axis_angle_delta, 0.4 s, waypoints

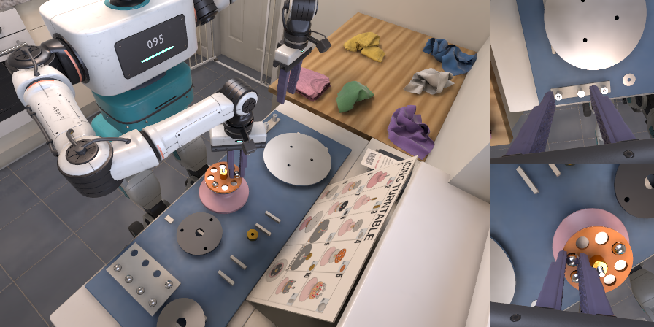R 428 -12 107, 0 0 -100, -67 -75 0, 17. L 380 269 186, 0 0 -100, 6 -100 0, 50. Base. Camera 735 -376 746, -38 49 -78, 76 65 4

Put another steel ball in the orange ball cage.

right position: 0.0 0.0 0.2; rotation: 0.46 -0.79 -0.40 0.1; gripper: 3.2
